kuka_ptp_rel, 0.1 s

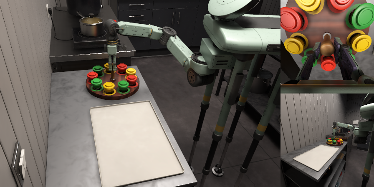R joints 70 103 -76 91 -76 103 -157, 709 -206 938, 0 0 -100, -1 100 0, 34. Torso joints 584. Base. Camera 626 1120 1657, -6 -82 -57, -100 4 5

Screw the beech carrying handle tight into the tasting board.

GRIP(19.9)
